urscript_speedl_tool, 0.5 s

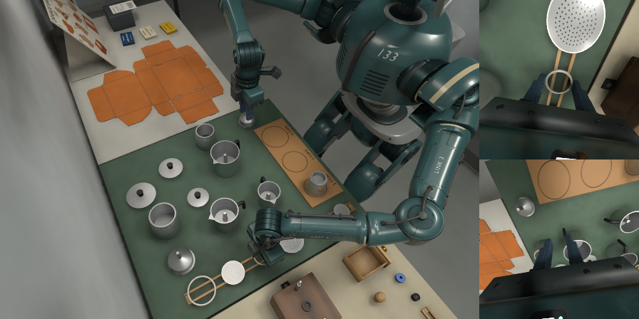R 21 710 676, 0 100 0, 49 0 -87, 26. L 65 874 292, 0 100 0, 48 0 -88, 51. Base. Camera 1674, 0 82 58, 100 0 0

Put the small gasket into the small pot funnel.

speedl(in_tool([0.000, 0.000, 0.000, 0.00, 0.00, 0.00]), a=5) # right
rq_move(194) # right
speedl(in_tool([0.064, -0.028, -0.096, 0.00, 0.00, 0.15]), a=5) # left
rq_move(151) # left
set_base([0.000, 0.000, 0.000])
